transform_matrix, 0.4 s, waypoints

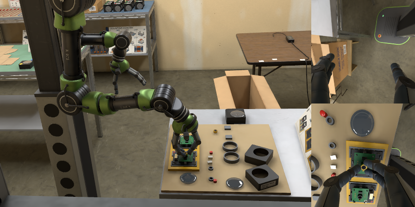R 424 -264 989, 0 0 -100, -98 -19 0, 6, tips 0 -13 144, 12 10 146, -12 10 146. L 136 220 1031, 34 0 -94, -94 0 -34, 126, tips 0 75 145, 12 -74 147, -12 -74 147. Base. Camera 489 -1397 1762, -13 88 -45, 99 11 -6
right matrix: 0.185 -0.983 -0.004 0.424 -0.983 -0.185 0.004 -0.264 -0.005 0.003 -1.000 0.989; gripper: 0.006; thumb: 0.000 -0.013 0.144; index: 0.012 0.010 0.146; middle: -0.012 0.010 0.146
left matrix: -0.003 -0.941 0.337 0.136 -1.000 0.001 -0.004 0.220 0.003 -0.337 -0.941 1.031; gripper: 0.126; thumb: 0.000 0.075 0.145; index: 0.012 -0.074 0.147; middle: -0.012 -0.074 0.147
base: 0.000 0.000 0.000

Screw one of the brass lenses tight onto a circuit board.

right matrix: 0.895 -0.446 0.004 0.423 -0.446 -0.895 0.000 -0.263 0.003 -0.001 -1.000 0.989; gripper: 0.010; thumb: 0.000 -0.016 0.145; index: 0.012 0.012 0.146; middle: -0.012 0.011 0.146
left matrix: -0.003 -0.941 0.338 0.136 -1.000 0.001 -0.004 0.220 0.003 -0.338 -0.941 1.031
